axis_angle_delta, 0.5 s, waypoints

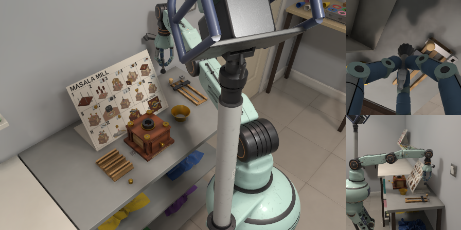R 640 -217 175, -6 11 -99, -3 -99 -11, 7, tips 0 -11 146, 10 5 146, -10 6 146. Base. Camera -315 669 1049, 51 -52 -68, -70 -72 2

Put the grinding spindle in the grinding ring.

position: -2.4 1.0 3.1; rotation: 0.41 0.90 -0.11 0.2; gripper: 0.0; thumb: 0.0 0.7 -0.4; index: -1.1 -0.6 -0.6; middle: 1.1 -0.7 -0.6
base: 0.0 0.0 0.0
